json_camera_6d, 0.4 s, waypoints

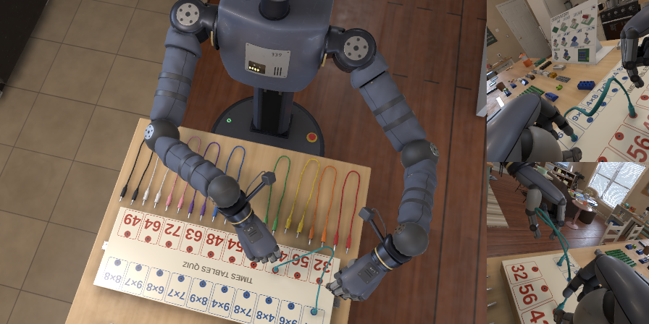R 76 214 1161, 31 41 86, 44 74 -51, 9, tips 15 30 125, 15 64 125, 7 44 74, -10 40 65, -21 40 60. L 219 286 1128, -32 36 88, 65 -59 48, 8, tips 15 -30 125, 15 -64 126, 7 -43 74, -10 -40 66, -22 -39 59. Base. Camera 1291, -1 -37 -93
{"right": {"position": [0.076, 0.214, 1.161], "rotation": [0.841, -0.539, -0.049, 0.443, 0.738, -0.509], "gripper": 0.009, "thumb": [0.015, 0.030, 0.125], "index": [0.015, 0.064, 0.125], "middle": [0.007, 0.044, 0.074], "ring": [-0.010, 0.040, 0.065], "little": [-0.021, 0.040, 0.060]}, "left": {"position": [0.219, 0.286, 1.128], "rotation": [-0.687, -0.725, 0.046, 0.653, -0.588, 0.478], "gripper": 0.008, "thumb": [0.015, -0.030, 0.125], "index": [0.015, -0.064, 0.126], "middle": [0.007, -0.043, 0.074], "ring": [-0.010, -0.040, 0.066], "little": [-0.022, -0.039, 0.059]}, "base": [0.000, 0.000, 0.000]}

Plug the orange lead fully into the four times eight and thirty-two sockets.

{"right": {"position": [0.112, 0.167, 1.192], "rotation": [0.602, -0.586, 0.542, 0.799, 0.430, -0.421], "gripper": 0.008, "thumb": [0.015, 0.030, 0.125], "index": [0.015, 0.064, 0.125], "middle": [0.007, 0.044, 0.074], "ring": [-0.010, 0.040, 0.065], "little": [-0.021, 0.040, 0.060]}, "left": {"position": [0.225, 0.211, 1.169], "rotation": [-0.292, -0.729, 0.619, 0.943, -0.111, 0.314], "gripper": 0.008, "thumb": [0.015, -0.030, 0.125], "index": [0.015, -0.064, 0.125], "middle": [0.007, -0.043, 0.073], "ring": [-0.010, -0.040, 0.066], "little": [-0.021, -0.039, 0.059]}, "base": [0.000, 0.000, 0.000]}
